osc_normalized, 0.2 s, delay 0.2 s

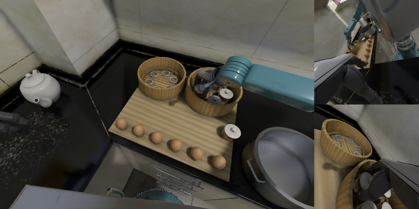R 569 -132 76, 0 0 -100, 97 26 0, 48, tips 15 15 124, 21 77 125, 4 79 125. L 241 412 211, 1 0 -100, -37 93 0, 96, tips 15 12 123, 21 -106 124, 4 -106 125. Base. Head 6 54. Camera 148 8 534, 58 6 -81, 11 -99 0

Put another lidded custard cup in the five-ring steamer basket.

[-0.008, -0.005, -0.053, 0.000, 0.000, 0.000, 0.30, 0.000, 0.000, 0.000, 0.000, 0.000, 0.000, 0.000, 0.000, 0.000, 0.000, 0.000, 0.000, 0.000, 0.000, 0.000, -1.00, 0.000, 0.000, 0.000, 0.000, 0.000, 0.000, 0.000, 0.000, 0.000, 0.000, 0.000, 0.000, 0.000, 0.000]
